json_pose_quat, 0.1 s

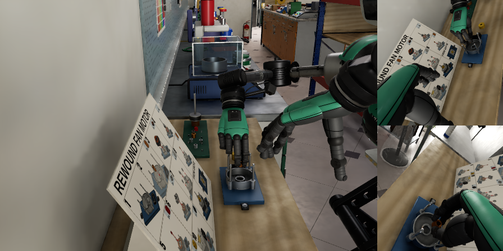R 465 -2 938, -3 8 -100, 8 99 8, 7, tips 15 34 124, 25 56 126, 6 57 125, -10 43 56, -22 42 51. L 400 282 1094, 1 -1 -100, -71 71 -1, 96, tips 15 12 123, 21 -106 124, 4 -106 125, -13 -107 122, -28 -104 102. Base. Camera 573 762 1363, 3 -92 -39, -100 -2 -3
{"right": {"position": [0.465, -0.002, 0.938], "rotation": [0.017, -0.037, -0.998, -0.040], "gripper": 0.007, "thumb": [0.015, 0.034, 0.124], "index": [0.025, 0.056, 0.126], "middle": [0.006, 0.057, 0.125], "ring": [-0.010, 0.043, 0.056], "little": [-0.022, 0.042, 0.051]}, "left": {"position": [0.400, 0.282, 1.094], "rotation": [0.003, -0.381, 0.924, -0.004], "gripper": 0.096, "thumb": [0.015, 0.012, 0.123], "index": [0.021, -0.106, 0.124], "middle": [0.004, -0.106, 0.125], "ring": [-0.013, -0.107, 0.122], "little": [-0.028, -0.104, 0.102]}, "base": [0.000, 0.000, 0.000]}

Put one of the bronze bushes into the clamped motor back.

{"right": {"position": [0.465, -0.002, 0.914], "rotation": [0.017, -0.038, -0.998, -0.040], "gripper": 0.000, "thumb": [0.016, 0.046, 0.120], "index": [0.023, 0.048, 0.123], "middle": [0.006, 0.053, 0.123], "little": [-0.021, 0.041, 0.052]}}
